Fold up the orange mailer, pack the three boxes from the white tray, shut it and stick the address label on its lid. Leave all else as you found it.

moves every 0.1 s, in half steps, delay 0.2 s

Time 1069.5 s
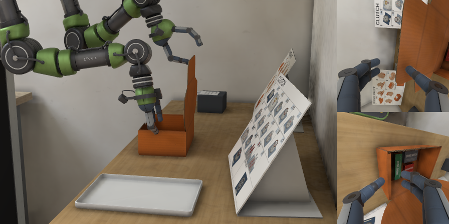C514 R492599617522585547504451587034t500474645i512525647m488525646e394545614 L521548653582554481446584510055t500536645i512464647m488465647e422543706

R500514500500502500500 L498514501503500505500
R498530501 L496530501505500508500
R498544501 L497540499506500513500
R498550501 L497544499506500513500
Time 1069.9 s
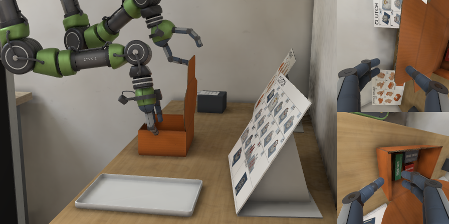C514 R492601617523585547505451587036t500473645i512526646m488526646e394545614 L521550653581556481445583511055t500536645i512464647m488465647e422543706

R498550501 L498532501
R498548501
R498534501
hold
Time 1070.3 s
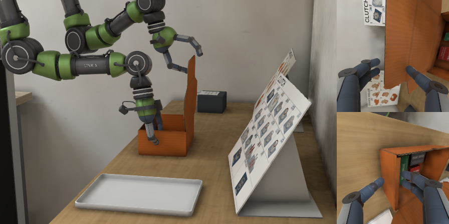C514 R492609617522585547505451587036t500473645i512526646m488526646e394545614 L521556653577561483440579513055t500536645i512464647m488465647e423542705

hold
hold
hold
Rt500504500i500496500m500496500 Lt500495500i500505500m500505500
hold
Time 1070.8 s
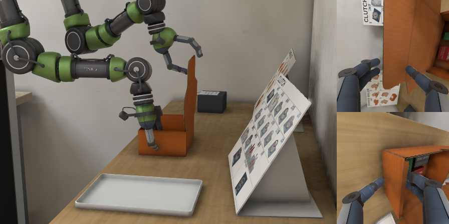C514 R492612617523585547505451587036t500473645i512526646m488526646e395545614 L521556653577561483440579513055t500536645i512464647m488465647e423542706

Rt500504500i500496500m500496500 Lt500495500i500505500m500505500
Rt500504500i500496500m500496500 Lt500495500i500505500m500506500
Rt500504500i500496500m500496500 Lt500495500i500506500m500506500
Rt500504500i500496500m500496500 Lt500495500m500506500
Rt500504500i500496500m500496500 Lt500495500i500506500m500506500
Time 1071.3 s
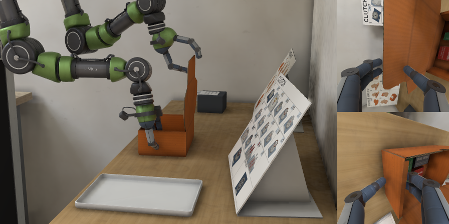C514 R492612617523585547505451587026t500478645i512521646m488521646e395545614 L521556653577561483440579513042t500530645i512470647m488471647e423542706

Rt500504500i500496500m500496500 Lt500495500i500506500m500506500
Rt500504500i500496500m500496500 Lt500495500i500506500m500506500
Rt500504500i500496500m500496500 Lt500495500i500506500m500506500
Rt500504500i500496500m500496500 Lt500495500i500506500m500506500
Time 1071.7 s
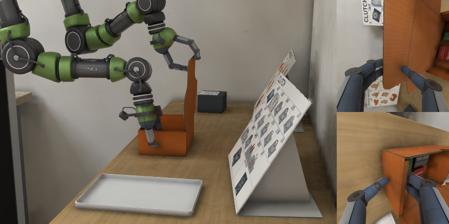C514 R492612617523585547505451587018t500482645i512517646m488517646e395545614 L521556653577561483440579513031t500525645i512476647m488477647e423542706

Rt500504500i500496500m500496500 Lt500495500i500506500m500506500
Rt500499500i500495500m500496500 Lt500495500i500506500m500506500
Rt500503499i500498499m500498499 Lt500495500i500506499m500506499
Rt500510496i500493497m500493497 Lt500495500i500506499m500506499
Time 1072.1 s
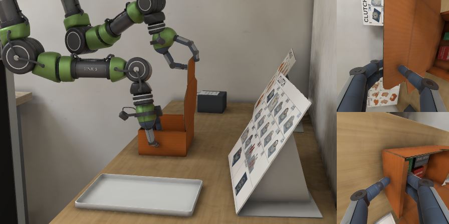C514 R492612617523585547505451587011t500486645i512514647m488514647e395545614 L521556653577561483440579513018t500519645i512483647m488484647e423542706

Rt500518492i500488495m500488495 Lt500501500i500501500m500506500
Rt500518491i500487494m500487494 Lt500493497i500505498m500505498
Ri500486494m500486494 Lt500486494i500510496m500509496
Rt500516493 Lt500480491i500514494m500512494
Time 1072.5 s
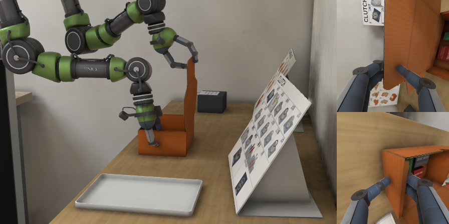C514 R492612617523585547505451587007t500488645i512513646m488512646e395545614 L521556653577561483440579513011t500516646i512487647m488489647e423542705

Rt500515493 Lt500483492m500512494
Ri500485494 L497498502i500513495m500513494
L495498503t500488495m500514494
L491498504499500496500i500513494
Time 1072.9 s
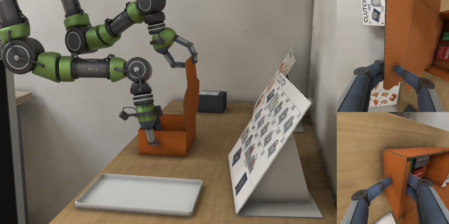C514 R492612617523585547505451587006t500489644i512513646m488512646e395545614 L521556653577562483440579513002t500510643i512490646m488491646e423542705

L485498503
L481498503500500493500
L479498504500500493500
L477500505497500492500
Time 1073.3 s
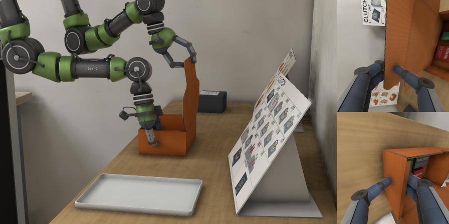C514 R492612617523585547505451587006t500489644i512513646m488512646e395545614 L519556653577561483440579513001t500510643i512491646m488492646e421543706

L480500506498500494500
L486498504
hold
L489502502498502489500
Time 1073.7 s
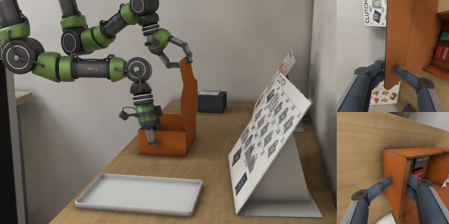C514 R492612617523585547505451587006t500489644i512513646m488512646e395545614 L516556653579558483443581512001t500510643i512491645m488492646e418544708

L482510505496500479500
L471516507493500467500
L464518507491500461500
L462526508490500459500m500514493
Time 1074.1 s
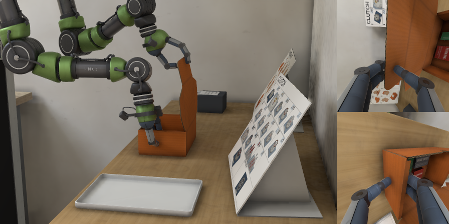C514 R492613617523585547505451587006t500489644i512513646m488512646e395545614 L515557654583553482448585511001t500510643i512491645m488492646e412546712

L464534507492502458500
L468542506492502458500
L473548506492500458500t500491497i500514494m500516492
R499498498 L477554505491500461500
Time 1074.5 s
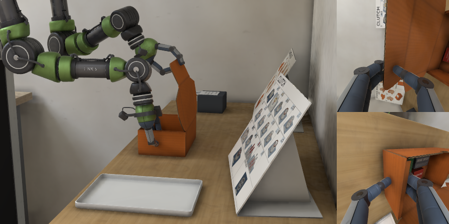C514 R492612618523585547505451587006t500489644i512513646m488512646e395545614 L510559655592534480466594507000t500508642i512490645m488491646e402548719

L483558504490500463500t500496499i500515494m500517491
L491562501493502467500
L502560499492502469500
Rt500514494i500484493 L509558499494502473500t500493497i500512495
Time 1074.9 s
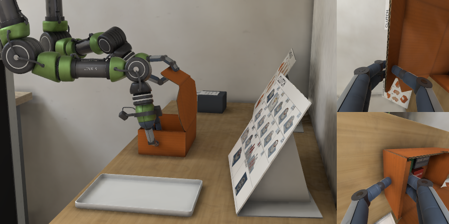C514 R492612617523585547505451587006t500489644i512513646m488512646e395545614 L506566655597511479489599503000t500506642i512491645m488491646e393548727

L516554499495500477500
L515544497496500483500
L511530498t500490495i500510495m500514493
L498510501500500500500
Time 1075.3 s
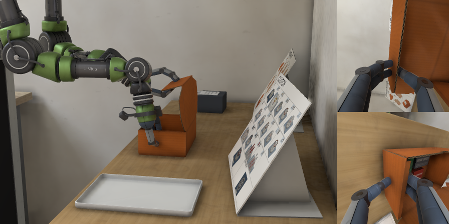C514 R492612617523586547505451587006t500489644i512512646m488512646e395545614 L508575655597492478508600498000t500509644i512493645m488493645e393548728

L488490503502500511500
L482482505504500514500
L486484504503500512500
hold
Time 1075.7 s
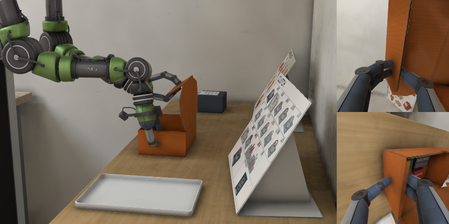C514 R492613617523586547505451587006t500489644i512512646m488512646e395545614 L508576655597490478510600498000t500510644i512493645m488492645e393548728

hold
hold
Rt500511496i500488495m500490496 L496502501t500492496i500507497m500510495
R497496499t500504499i500496499m500496499 L492504503t500497499i500502499m500504499
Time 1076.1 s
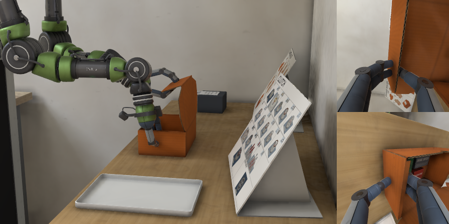C514 R492613617523586547505451587006t500489644i512512646m488512646e395545614 L507574655597495478505600499000t500509643i512493644m488493645e392548729

R497492499t500499500i500501500m500501500 L482504505t500501500i500499500m500499500
R498482501t500498500i500502500m500502500 L468504509t500502500i500498500m500498500
R498460501t500497499i500503499m500503499 L450500515t500503500i500497500m500497500
R497438499t500496499i500504499m500504499 L440498525t500504500i500497500m500497500
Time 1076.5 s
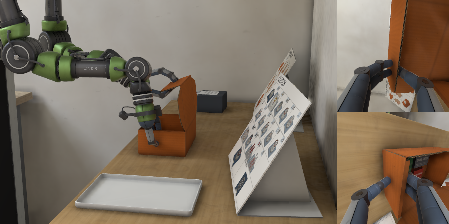C514 R492612617523585547505451587010t500487645i512514647m488514646e395545614 L505574655597495478505600499002t500510644i512491645m488491645e391548730

R496428493t500486500i500513500m500513500 L439496542t500514501i500486500m500486500
R496432486503502501500t500484501i500515500m500515501 L446496556497500502500t500518502i500479501m500480500
R499450479515518505500 L472500556485504510500i500477500m500477499
R504468476527538509500i500506500 L501506545471508519500t500509501i500488501m500488501
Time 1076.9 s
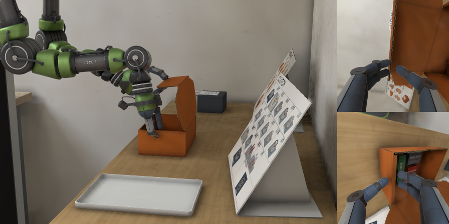C514 R492601616523585547505451587031t500475645i512524647m488524646e394546614 L495574661598496478504600499026t500522645i512479645m488479646e385546738

R504482473536552515500 L522508534461510525500t500504500i500498501m500497501
R507488474538558518500 L529510526458508527500m500502501
R505488475539558520500 L531508525455508527500m500503500
R504490476539558523500 L530508528454506528500
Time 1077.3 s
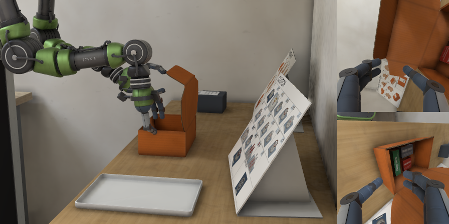C514 R492597613529579553525440576043t500469645i512530646m488530647e395545612 L496575667597503474493598484046t500531646i512467646m488467646e379545740

R502488477539558523500 L530506531454506528500m500501500
R502488477540558524500 L528506529455508529500
R503488479540556524500 L528506529455508529500
R505490478542556525500 L530506528456508531500
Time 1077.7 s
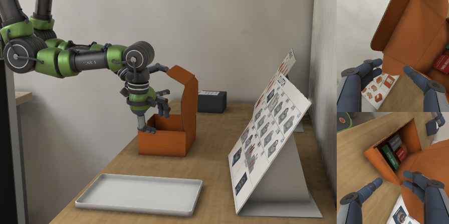C514 R494595609539571559554431548044t500469645i512530646m488530647e398544609 L502577672595511469477589460044t500531645i512469647m488469646e376545735

R511488476545554521500 L530506528456508531500
R514486474547554517500 L531504530456508531500
R516486473549552516500 L530506531456508531500
R517486475549552516500 L531506533457508533500
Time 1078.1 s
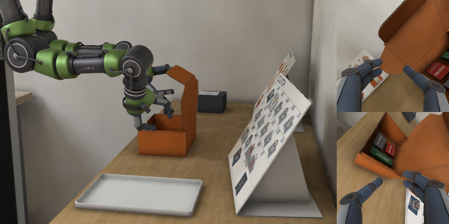C514 R496593605551561561574433504044t500469645i512530646m488530647e401543605 L507579677590520460458568439044t500531645i512469647m488469646e381546727

R515484476550550518500 L533506533459510532500
R516484477551550519500 L535506532460510533500
R518484476552548521500 L537506531462514534500
R519484478553546523500 L540508529464518536500
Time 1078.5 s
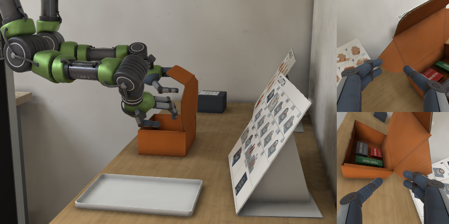C514 R499590601563549560576446464044t500469645i512530646m488530647e401542601 L513580682583525450444542428044t500531645i512469647m488469646e391548724

R524482482555540526500 L544510524467524533500
R533480488560534526500 L547510517471530528500
R551474498562528519500 L550512508476536525500
R564472504560522511500 L549510502481540519500
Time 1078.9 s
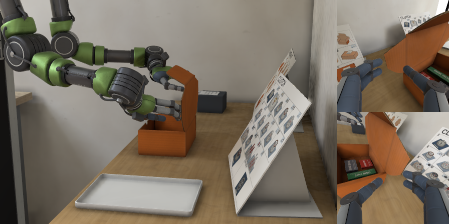C514 R504588597571541557569473433044t500469645i512530646m488530647e404540597 L520582686571528435430516430044t500531645i512469647m488469646e408547725

R553478504543514503500 L535506499489532512500
R528486503524508501500 L518502498494518506500
hold
L496496501
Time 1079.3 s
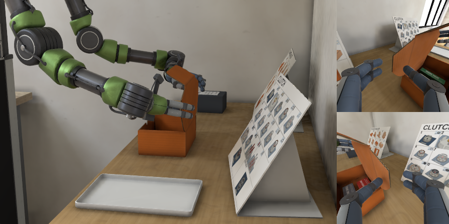C514 R513584598575528559563496422044t500469645i512530646m488530647e413536592 L527584685555528421417504444044t500531645i512469647m488469646e428543728

R493496500499500498500
hold
R500500500
hold
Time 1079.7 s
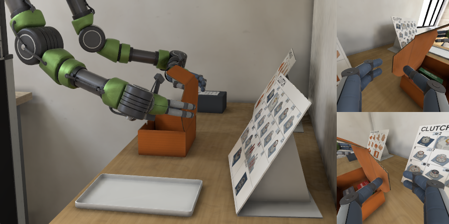C514 R512583598576527559562497422044t500469645i512530646m488530647e412536592 L526583685554528421417504444044t500531645i512469647m488469646e428542728

R501502502 L502500499
L500500500
R498500501
hold
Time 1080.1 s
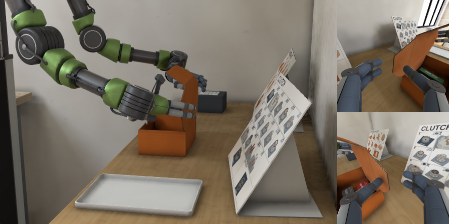C514 R513584598576527559562497422044t500469645i512530646m488530647e413536592 L527584685554528421417503444044t500531645i512469647m488469646e428542728

hold
hold
R490498514500504500500t500498500i500502500m500502500 L499498484500504500500t500502500i500499500m500499500
R481498526500508500500 L499498469500508500500
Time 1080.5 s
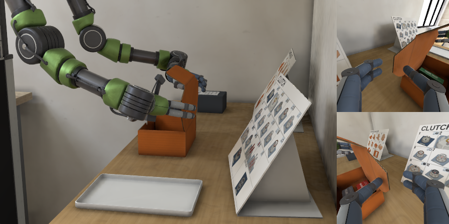C514 R513584598576527559562497422044t500469645i512530646m488530647e413535592 L527584685554528421417504444044t500531645i512469647m488469646e429542728

R483498540 L496498457
R492496543 L492498455
R500496533 L493498467
hold
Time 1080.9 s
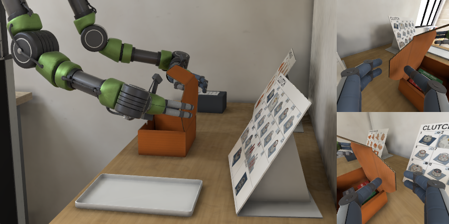C514 R511584603578528557560497420047t500467645i512532646m488531647e407539597 L526584679552528419415503447047t500533645i512469647m488469646e430542727

R500500507 L497500495
hold
hold
hold
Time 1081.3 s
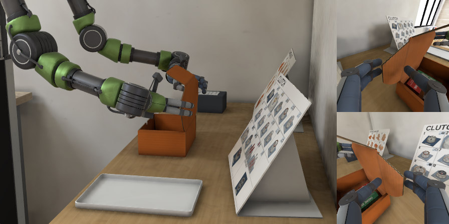C514 R512584605578527557560497420047t500467645i512532646m488532647e407540598 L526584677552528419415503447047t500533645i512469647m488469646e430542726

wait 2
R494496499 L496496501
hold
L496496501
hold
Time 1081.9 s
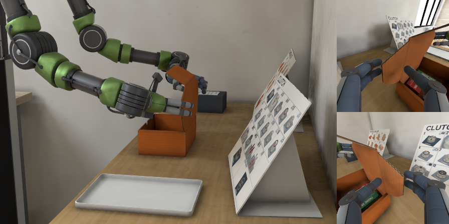C514 R512584605578527557560497420047t500467645i512532646m488532647e406540598 L526584677552528419415503447047t500533645i512469647m488469646e429542726

hold
Rt500501500i500499500m500498500 Lt500499500i500502500m500501500
Rt500504500i500495500m500495500 Lt500495500i500505500m500505500
hold
Rt500504500i500495500m500495500 Lt500495500i500505500m500505500
Rt500504500i500495500m500495500 Lt500495500i500505500m500505500
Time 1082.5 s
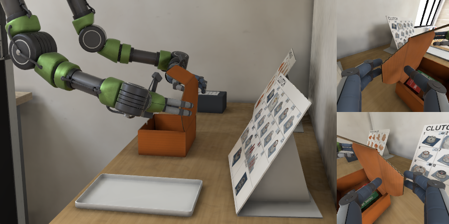C514 R511584605578527557560497420043t500469645i512530646m488529647e406540598 L526584677552528419415503447042t500531645i512471647m488471646e429542726

Rt500504500i500495500m500495500 Lt500495500i500505500m500505500
Rt500504500i500495500m500495500 Lt500495500i500505500m500505500
Rt500504500i500495500m500495500 Lt500495500i500505500m500505500
Rt500504500i500495500m500495500 Lt500495500i500505500m500505500
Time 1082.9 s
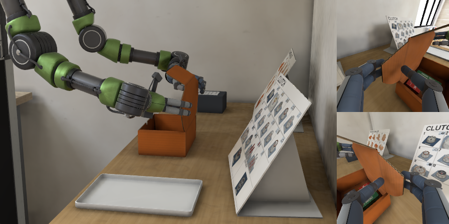C514 R511584605578527557560497420034t500473645i512525646m488524647e406540598 L526584677552528419415503447032t500525645i512476647m488476646e429542726

Rt500504500i500495500m500495500 Lt500495500i500505500m500505500
Rt500504500i500495500m500495500 Lt500495500i500505500m500505500
Rt500504501i500495500m500495500 Lt500495500i500505500m500505500
Rt500504501i500495500m500495500 Lt500495500i500505500m500505500
